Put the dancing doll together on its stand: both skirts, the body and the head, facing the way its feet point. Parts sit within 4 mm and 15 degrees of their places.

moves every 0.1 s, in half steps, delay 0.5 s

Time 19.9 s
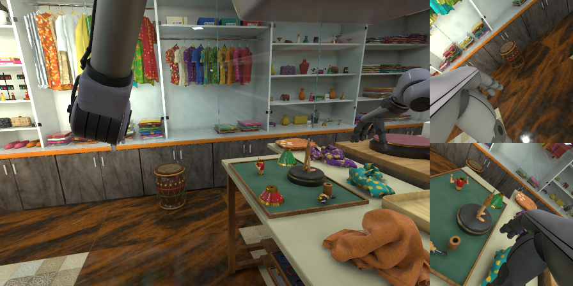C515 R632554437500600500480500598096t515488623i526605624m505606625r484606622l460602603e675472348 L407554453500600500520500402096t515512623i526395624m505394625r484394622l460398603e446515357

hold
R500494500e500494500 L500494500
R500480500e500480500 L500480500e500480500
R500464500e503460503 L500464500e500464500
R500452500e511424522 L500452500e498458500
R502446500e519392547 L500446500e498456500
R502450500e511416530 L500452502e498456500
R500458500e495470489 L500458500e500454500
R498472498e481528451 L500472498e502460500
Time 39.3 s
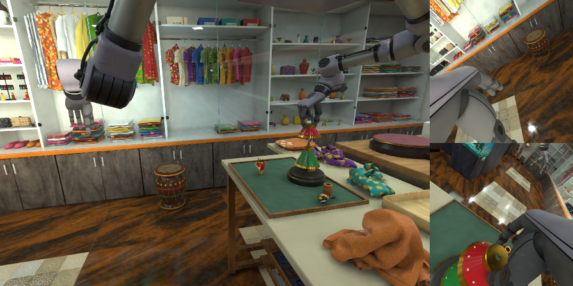C515 R600546485500600500402500480025t514517624i522569626m505544563r488542556l472540551e660470427 L383538454500600500544500410096t515512623i526395624m505394625r484394622l460398603e445499371

R500526500
R500540502
R500546502t504515498m500501500r500501500
R500542500498500498500
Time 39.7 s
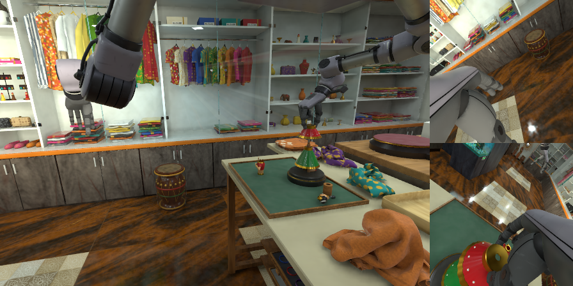C515 R600547485500600500402500480025t514517624i522569626m505544563r488542556l472540551e660470427 L383538454500600500544500410096t515512623i526395624m505394625r484394622l460398603e445499371

R500532500
R500526502500500500500
R502524500
R500522500
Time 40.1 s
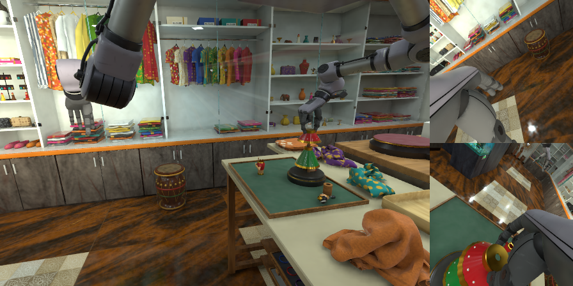C515 R600554485500600500402500480025t514517624i522569626m505545563r488542556l472540551e654479424 L383538454500600500544500410096t515512623i526395624m505394625r484394622l460398603e445499371

R500522500
R500522500
R500520498
R500516500
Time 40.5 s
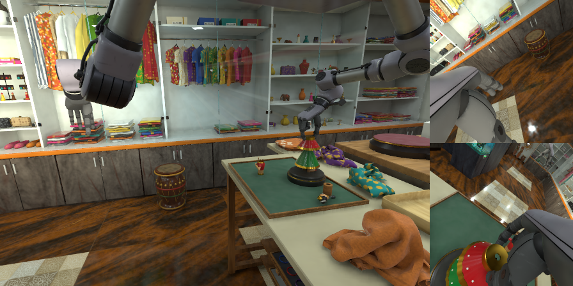C515 R600560485500600499402500480026t515517624i522569626m505545563r488543556l472540551e650485422 L383538454500600500544500410096t515512623i526395624m505394625r484394622l460398603e445499371

R500512500
R500508500
hold
R500500500
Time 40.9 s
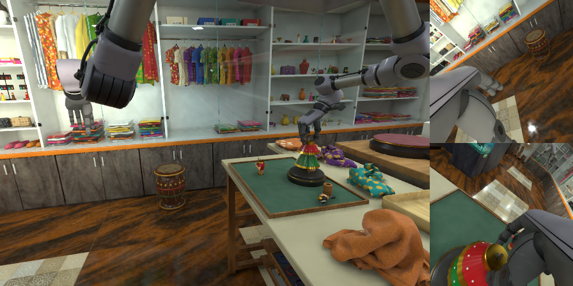C515 R600565485500600499402500480026t515517624i522569626m505545563r488543556l472540551e646489422 L383538454500600500544500410096t515512623i526395624m505394625r484394622l460398603e445499371

hold
Rt501511499i499489498
R500500500500498500500t501504500i500496500
Rt500499500i500501500
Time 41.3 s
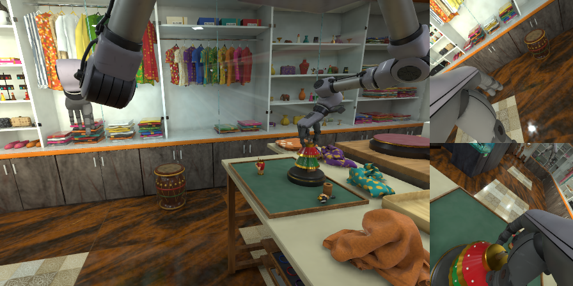C515 R600567485500600499402500480026t515517624i522569626m505545563r488543556l472540551e645490421 L383538454500600500544500410096t515512623i526395624m505394625r484394622l460398603e445499371

R500500500500498500500
R500498500t500499500
R500486500500502500500i500501500
R496474501500504500500t500497500i500503500
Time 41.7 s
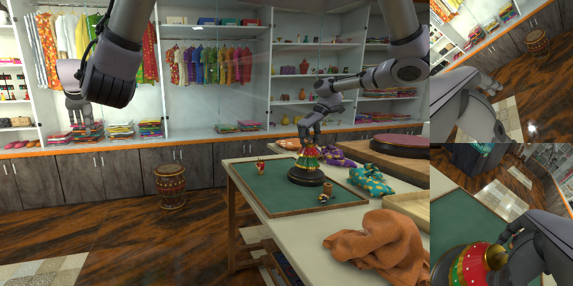C515 R600567485500600499402500479026t515516625i523570626m505545563r488543556l472540551e645490422 L383538454500600500544500410096t515512623i526395624m505394625r484394622l460398603e445499371

R483468508500506500500t501495500i501508500m500499503r500499503l500499502
R462470515500510500500t500494500i501509500m500498507r500499505l500498505
R436490525500516500500t500497500m500498507r500499505l501498505
R419514533500522500500t499500500m500500506r500499505l500499505
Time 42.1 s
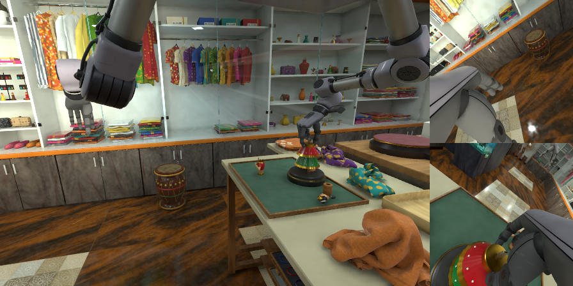C515 R600566485500600499402500479029t515515625i523571626m505545563r488543556l472540551e646489422 L383538454500600500544500410096t515512623i526395624m505394625r484394622l460398603e445499371

R406530536500528500500t500502500m500500505r500499505
R408536537502528500500r500499504l500500502
R409542535502528500500m500500502r500499502
R413544534502528500500l500500501
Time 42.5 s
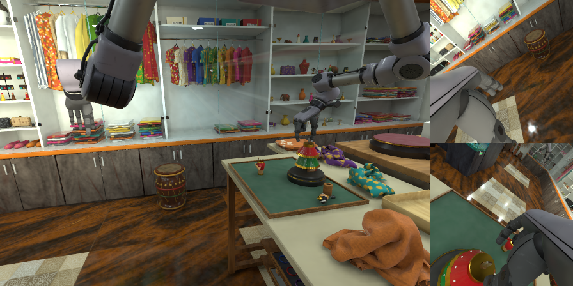C515 R593561488501600500401501486038t515509625i524581626m505543569r488542560l473538556e644491422 L383538454500600500544500410096t515512623i526395624m505394625r484394622l460398603e445499371

R415548534502528500500
R421552532502526500500
R434550527502522500500
R449546520502518500500
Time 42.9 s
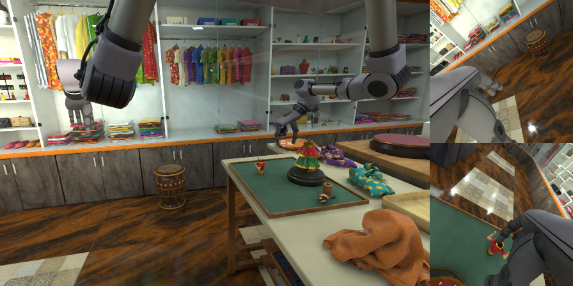C515 R574568495500600499400500506036t515511625i524581626m505543574r489540566l473538559e621504422 L383538454500600500544500410096t515512623i526395624m505394625r484394622l460398603e445499371

R470540511502512498500
R485532505502508498500
R494518501
hold
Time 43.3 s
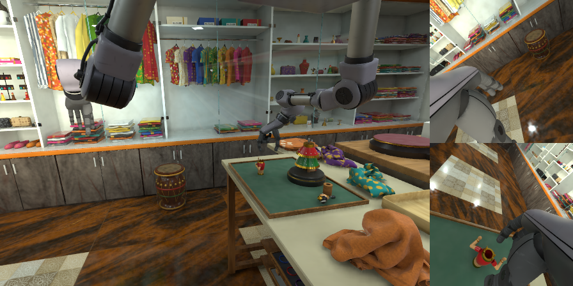C515 R557578502500600499403500524036t515511625i524581626m505543574r489540566l473538559e601510424 L383538454500600500544500410096t515512623i526395624m505394625r484394622l460398603e445499371

R502500500
hold
hold
hold
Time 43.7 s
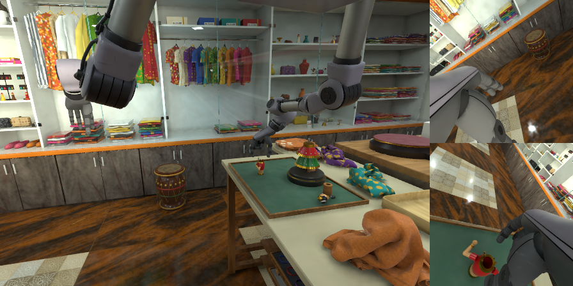C515 R553585504501600500405501531036t515511625i524581626m505543574r489540566l473538559e594510425 L383538454500600500544500410096t515512623i526395624m505394625r484394622l460398603e445499371

R500514500t500502500i500496500
R498528500500500502500t500504500i500495500
R498534500i500495500
R500534500t500503500i500494500
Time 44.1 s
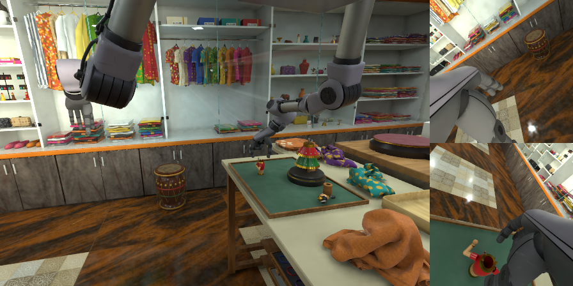C515 R553585504501600500405501531036t515511625i524581626m505543574r489540566l473538559e595510425 L383538454500600500544500410096t515512623i526395624m505394625r484394622l460398603e445499371

R500534500500498500500t500503500i500494500
R500530500t500504500i500494500
R500516500t500504500i500493500
Rt500505500i500493500
Rt500505500i500493500
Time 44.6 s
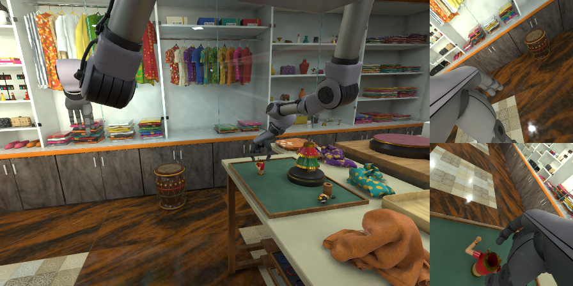C515 R553590504500600500405500531030t515514625i523576626m505543574r489540566l473538559e593509428 L383538454500600500544500410096t515512623i526395624m505394625r484394622l460398603e445499371

Rt499505500i499493500
Rt500504499i500495498
Rt501509498i499491497m500500498r500500498l500500498
Rt502514497i499487495m500500497r500500497
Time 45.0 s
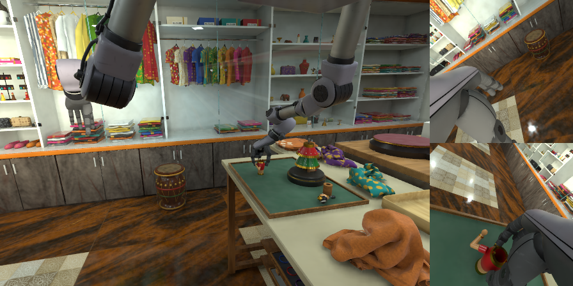C515 R553595504500600500405500530022t515519625i522568626m505543574r489540566l473538559e591509430 L383538454500600500544500410096t515512623i526395624m505394625r484394622l460398603e445499371

R500498500t502514497m500500497r500500497l500500497
R500486500t502515497i499486495m500500497r500500497
R504470499500504500500m500500497r500500497l500500498
R512460497500518500500m500500497r500500497l500500498
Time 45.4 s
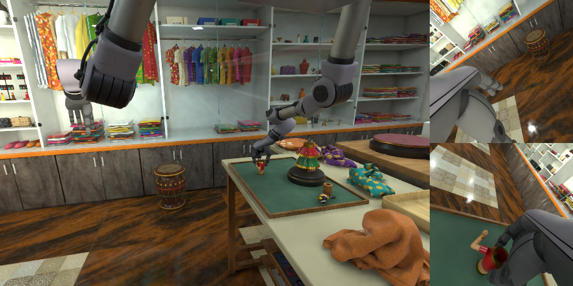C515 R553595503500600500405500530019t514520625i522564626m505543574r489540566l473538559e591509430 L383538454500600500544500410096t515512623i526395624m505394625r484394622l460398603e445499371

R519456494500532500500
R524450488500546500500m500500497r500501497l500501498
R528446488500554500500
R530444487500558500500m500500497r500501498l500501498
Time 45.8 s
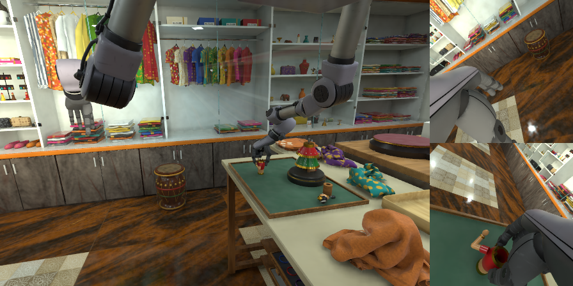C515 R553593504500600500405500530017t514522624i522563626m505544570r489540561l473538556e593509428 L383538454500600500544500410096t515512623i526395624m505394625r484394622l460398603e445499371

R532444487500560500500
R534446486500558500500t503514497m500501498r500501499l500501498
R536448486500558500500
R538448485500558500500
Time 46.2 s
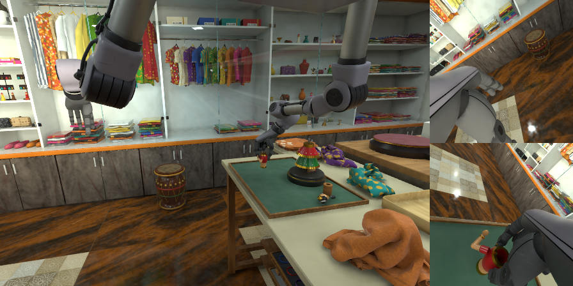C515 R557583502500600500416500554017t514521624i522563626m505544566r488541558l473538554e599512414 L383538454500600500544500410096t515512623i526395624m505394625r484394622l460398603e445499371

R538448485500560500500
R540450485500560498500
R540452485500558498500
R544450484500560498500
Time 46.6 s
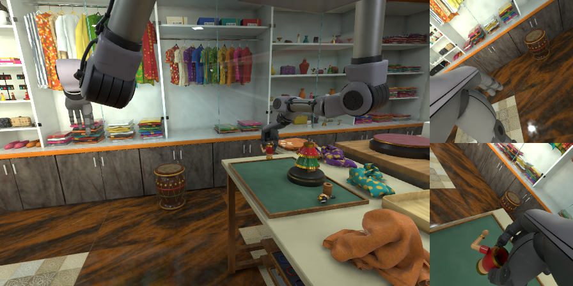C515 R564571499500600500445500584017t514521624i522563626m505544564r488542556l472539551e602512402 L383538454500600500544500410096t515512623i526395624m505394625r484394622l460398603e445499371

R543454482500560498500
R545454482500560500500
R547458481498558498500
R551460480498560498500
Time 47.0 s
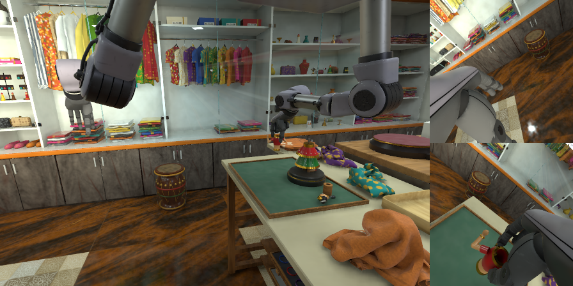C515 R572560496499600500486500599018t514521624i522563626m505545563r488542556l472540551e602512394 L383538454500600500544500410096t515512623i526395624m505394625r484394622l460398603e445499371

R553466480500560498500
R557474479500558498500
R555480479498556498500
R549492481498550498500
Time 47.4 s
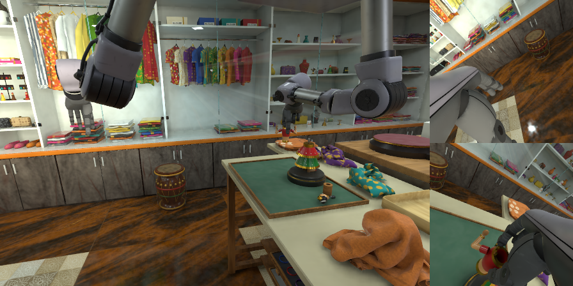C515 R581550492499600501528499596018t514521624i522563626m505545563r488542556l472540551e601512391 L383538454500600500544500410096t515512623i526395624m505394625r484394622l460398603e445499371

R544504484498542498500
R534514486498526498500
R524514490498512498500t504515497m500501499r500501500l500501500
R513510495
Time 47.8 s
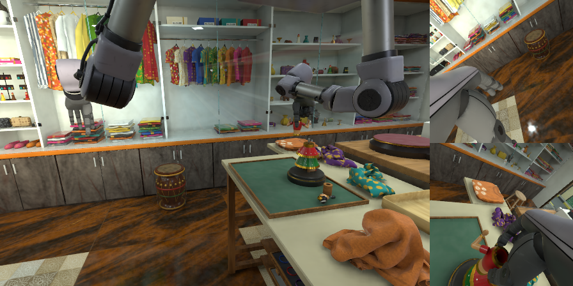C515 R593543488499600501565500576018t514521624i522563626m505545563r488542556l472540551e604512393 L383538454500600500544500410096t515512623i526395624m505394625r484394622l460398603e445499371

R506504499
hold
hold
hold
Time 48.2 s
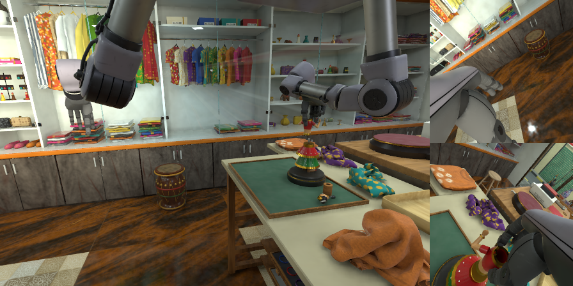C515 R601544485500600501582500557018t515521624i522563626m505545563r488542556l472540551e609511394 L383538454500600500544500410096t515512623i526395624m505394625r484394622l460398603e445499371

hold
R498500500
hold
hold
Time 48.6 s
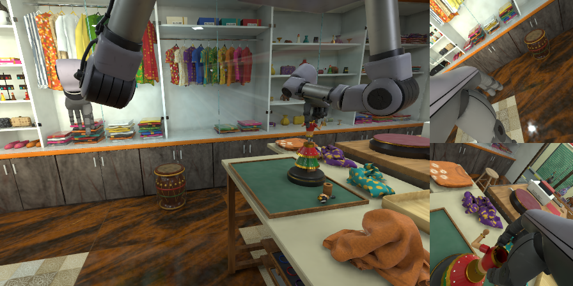C515 R602545484500600500583500556018t516521624i522563626m505546562r488543556l472541551e610511394 L383538454500600500544500410096t515512623i526395624m505394625r484394622l460398603e445499371

hold
R500506502t501515497i499486496
R500512502498498498500
R500514500
R500516500
R500516500
R500516500
